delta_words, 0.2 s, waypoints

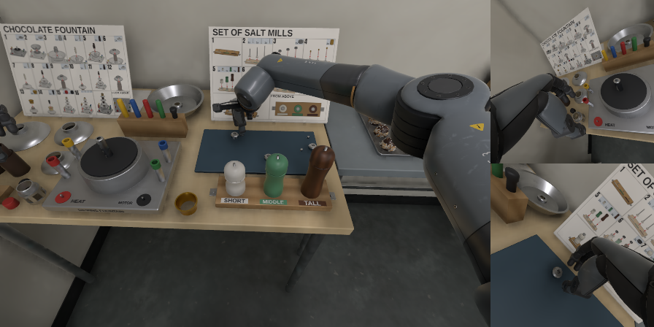R -16 482 581, 1 100 0, -19 0 98, 32, tips 17 23 123, 26 71 125, 6 71 125, -13 40 67. L -444 288 311, -1 100 0, 47 1 -88, 60, tips 16 -8 124, 27 -85 125, 6 -85 125, -13 -40 66. Base. Head 0 49. Camera 1395, 0 75 66, 100 0 0

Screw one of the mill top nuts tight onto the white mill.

R left 16 down 16 near 2 tipaway 0 open 1t500500500i500500500m500500500r500500500 L right 0t500500500i500500500m500499500r500500500
